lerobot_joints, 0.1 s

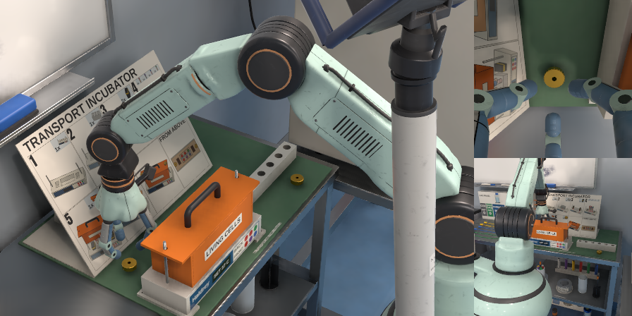R joints -25 40 83 -5 49 -132, 504 244 856, 0 0 -100, -94 34 0, 38, tips 0 -27 147, 24 13 147, -24 14 147. Torso joints 243. Base. Camera -389 910 1884, 54 -59 -60, -74 -67 0
{"j1.pos": -25.0, "j2.pos": 39.8, "j3.pos": 83.1, "j4.pos": -5.5, "j5.pos": 48.8, "j6.pos": -131.9, "grip.pos": 27, "thumb_x.pos": 0.0, "thumb_y.pos": -27.1, "thumb_z.pos": 146.7, "index_x.pos": 23.5, "index_y.pos": 13.2, "index_z.pos": 146.7, "middle_x.pos": -23.5, "middle_y.pos": 13.6, "middle_z.pos": 146.7, "t1.pos": 243.3, "forward.pos": 0.0, "left.pos": 0.0, "turn_left.pos": 0.0}

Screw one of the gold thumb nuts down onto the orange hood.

{"j1.pos": -25.1, "j2.pos": 39.7, "j3.pos": 83.6, "j4.pos": -5.8, "j5.pos": 48.0, "j6.pos": -131.6, "grip.pos": 27, "thumb_x.pos": 0.0, "thumb_y.pos": -26.8, "thumb_z.pos": 147.0, "index_x.pos": 23.8, "index_y.pos": 13.3, "index_z.pos": 146.8, "middle_x.pos": -23.8, "middle_y.pos": 13.8, "middle_z.pos": 146.8, "t1.pos": 243.4, "forward.pos": -0.1, "left.pos": 0.0, "turn_left.pos": 0.0}
